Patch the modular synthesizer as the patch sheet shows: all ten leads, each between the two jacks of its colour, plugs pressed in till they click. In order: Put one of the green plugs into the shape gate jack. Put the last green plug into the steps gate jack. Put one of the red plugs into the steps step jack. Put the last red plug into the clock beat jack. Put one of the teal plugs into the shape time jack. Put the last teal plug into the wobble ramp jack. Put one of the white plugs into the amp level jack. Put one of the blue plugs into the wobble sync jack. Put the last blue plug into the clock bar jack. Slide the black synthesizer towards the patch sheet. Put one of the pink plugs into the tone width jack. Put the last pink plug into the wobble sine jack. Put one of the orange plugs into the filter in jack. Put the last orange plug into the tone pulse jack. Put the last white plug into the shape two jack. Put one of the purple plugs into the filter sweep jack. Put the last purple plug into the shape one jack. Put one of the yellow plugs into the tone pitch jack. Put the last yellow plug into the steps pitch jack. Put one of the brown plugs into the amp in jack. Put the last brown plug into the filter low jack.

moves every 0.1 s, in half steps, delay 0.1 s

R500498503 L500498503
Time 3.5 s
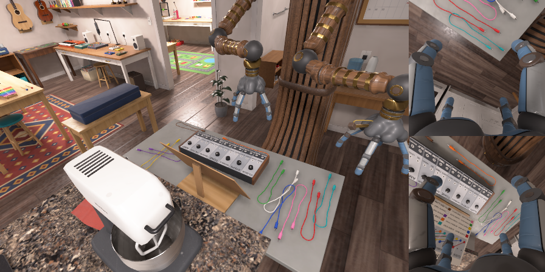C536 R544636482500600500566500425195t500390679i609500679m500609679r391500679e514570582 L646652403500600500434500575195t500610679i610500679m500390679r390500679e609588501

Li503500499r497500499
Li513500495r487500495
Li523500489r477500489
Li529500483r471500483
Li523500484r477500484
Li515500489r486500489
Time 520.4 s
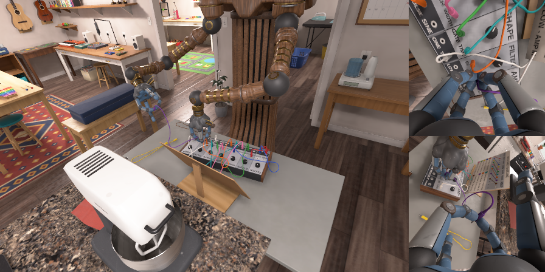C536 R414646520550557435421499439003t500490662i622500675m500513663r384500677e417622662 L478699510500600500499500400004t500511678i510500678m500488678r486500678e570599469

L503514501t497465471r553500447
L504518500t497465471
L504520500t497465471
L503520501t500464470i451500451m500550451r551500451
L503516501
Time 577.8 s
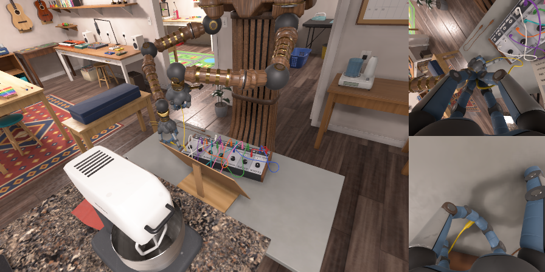C536 R421720538500600500577500563000t500492663i630500670m500508663r369500669e401586619 L454634505487582556582540459005t500513679i513500678m500488679r488501679e567589467

Rt500505496i492500505r508500505 Lt498477485
Ri492500505r508500505 Lt498477485
Rt500504496i494500503m500493494r506500503 Lt498477485
Rt500496498i501500499m500502497r499500499 Lt498477485
Rt500483502i506500496m500516500r494500496 Lt498477485
Rt500477501i511500493m500524501r488500491 Lt498477485
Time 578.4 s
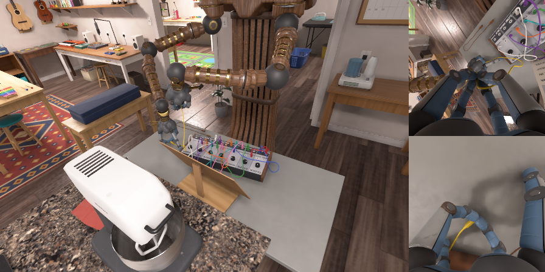C536 R421720538500600500577500563003t500487662i630500669m500510660r369500669e401586619 L454634505487582556582540459005t500513679i513500678m500488679r488501679e567589467

Rt500481501i512500492r488500491 Lt498477485
Ri513500489r487500489 Lt498477485
Ri507500493r492500493 Lt498477485
Rr496500496 Lt498477485
Ri503500497r499500499 Lt498477485
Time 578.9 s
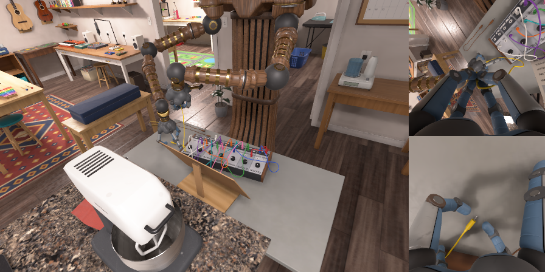C536 R421720538500600500577500563043t500469663i641500662m500531663r354500657e401586619 L454633505487582556582540459005t500513679i513500678m500488679r488501679e567589467

Ri503500497 Lt498477485
Ri503500497 Lt498477485
R501492502 Lt498477485
R503480501i506500495 Lt498477485
R503458501 Lt498477485
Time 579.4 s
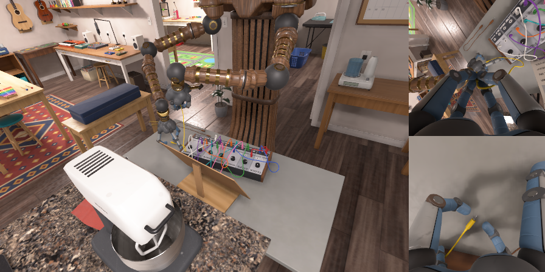C536 R421718538500600500577500563043t500468663i640500663m500531663r354500657e400585620 L454634505488582556582540459005t500513679i513500678m500488679r488501679e567589467

R503444501 Lt498477485
R502446499 Lt498477484r535500474
R502458499 Lt498477484
R503478501 Lt498477485i473502481
Lt498477485
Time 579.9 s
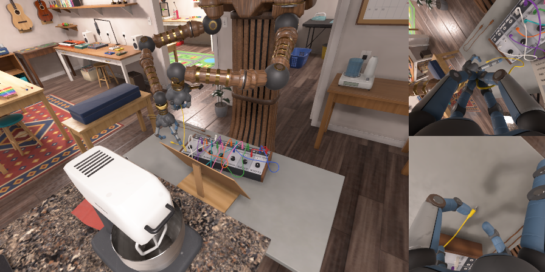C536 R421707538500600500577500563043t500468663i646500658m500531663r354500657e399578622 L454634505487582556582540459005t500513679i513500678m500488679r488500679e567589467

Lt498477485
Lt498477485
R504498498500504500500t500504500m500496500 Lt498477485
R508502494500514500500t500505500m500495500e504506485 Lt498477484
R513508491500522500500t500505500m500495500 Lt498477484
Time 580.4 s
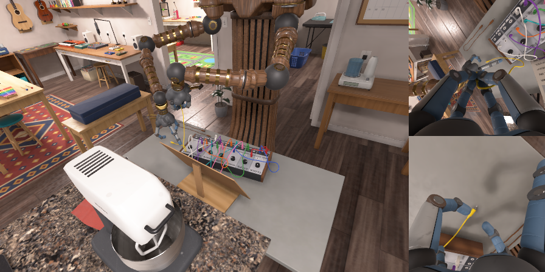C536 R421707538500600500580500559038t500471663i646500658m500529663r354500657e399578622 L454633505487582556582540459005t500513679i513500678m500488679r488500679e567589467

R513516491501524502500t500501500m500499499r500500501 Lt498477484
R511524490501522502500t500503499i498500501m500496498r502500502 Lt498477485i473501481
R508532494500514500500t500499500i500500499m500499500r500500501 Lt498477485
R504536500t500502499i499500500m500497499r502500502 Lt498477485
R505536502t500503498i495500504m500495497r506500505 Lt498477485
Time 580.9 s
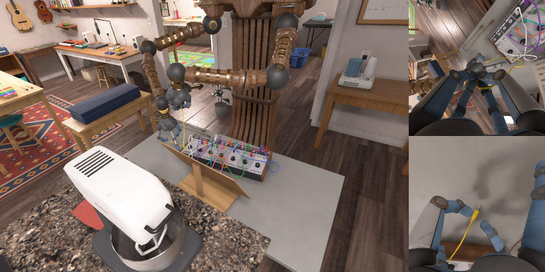C536 R423715536500600501589499546032t500474662i644500658m500525662r354500658e401586619 L454634505487582556582540459005t500513679i513500678m500488679r488500679e567589467

R503530501t500505497i494500505m500493496r507500506 Lt498477485
R503518501t500499501i497500503m500501501r502500502 Lt498477485
R502506499t500498502i504500497m500502502r496500496 Lt498477485
R503500501i506500495m500504504r494500495 Lt498477485
Rm500502502 Lt498477485
